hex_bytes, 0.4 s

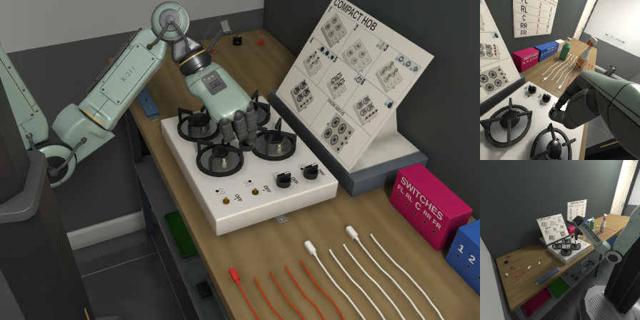R 13 596 789, 26 96 10, 52 -5 -85, 0, tips 20 44 148, 23 68 150, 8 54 76, -13 51 67. Base. Camera 1559, 0 64 77, 100 -1 0

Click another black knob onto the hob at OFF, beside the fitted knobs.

70CAC79847587E39D3FF78148097FB800800800800800800800800800800800800
